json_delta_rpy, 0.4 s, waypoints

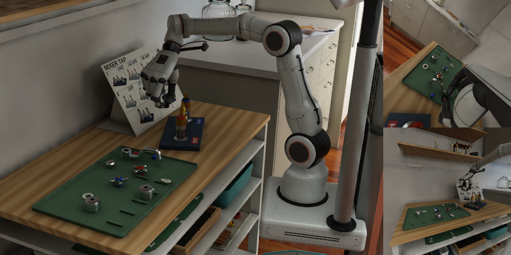R 563 -95 175, 1 1 -100, 29 96 1, 4, tips 25 48 154, 26 84 157, 9 63 92, -14 60 82, -31 59 74. Base. Camera 106 1601 857, 19 -90 -40, -98 -21 1

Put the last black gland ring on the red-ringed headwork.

{"arm": {"position": {"x": -35.9, "y": -61.8, "z": -2.3}, "rotation": {"roll": -0.2, "pitch": 1.1, "yaw": -0.6}, "grip": 0.00, "thumb": {"thumb_x": 0.6, "thumb_y": 3.9, "thumb_z": -1.8}, "index": {"index_x": 0.7, "index_y": -4.0, "index_z": -2.0}, "middle": {"middle_x": 0.0, "middle_y": 0.1, "middle_z": 0.7}, "ring": {"ring_x": -0.2, "ring_y": -0.4, "ring_z": 0.3}, "little": {"little_x": 0.5, "little_y": -0.1, "little_z": 0.7}}, "base": {"forward": 0.0, "left": 0.1, "turn_left": 0.0}}
